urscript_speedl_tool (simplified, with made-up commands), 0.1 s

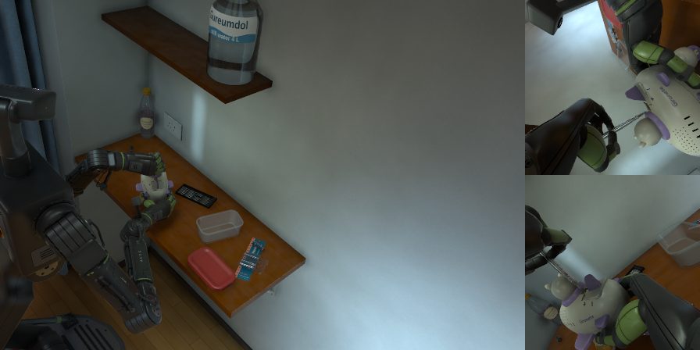R -221 1190 1300, -30 19 93, 95 1 31, 73, tips 15 3 125, 21 92 126, 4 90 125, -12 85 121, -28 104 102. L -215 1045 1322, 41 20 89, -89 -11 44, 0, tips 18 -39 105, 19 -56 107, 6 -46 62, -10 -44 55, -22 -42 50. Base. Camera 1271, 9 62 78, 99 -14 0

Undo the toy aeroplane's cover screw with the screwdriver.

right: speedl(in_tool([0.000, 0.000, 0.000, 0.00, 0.00, 0.00]), a=5)
right: rq_move(100)
right: set_thumb([0.000, 0.000, 0.000])
right: set_index([0.000, 0.000, 0.000])
right: set_middle([0.000, 0.000, 0.000])
right: set_ring([0.000, 0.000, 0.000])
right: set_little([0.000, 0.000, 0.000])
left: speedl(in_tool([0.004, -0.021, -0.004, 1.25, -0.15, 0.25]), a=5)
left: rq_move(254)
left: set_thumb([0.000, 0.000, 0.000])
left: set_index([0.000, 0.000, 0.000])
left: set_middle([0.000, 0.000, 0.000])
left: set_ring([0.000, 0.000, 0.000])
left: set_little([0.000, 0.000, 0.000])
set_base([0.000, 0.000, 0.00])
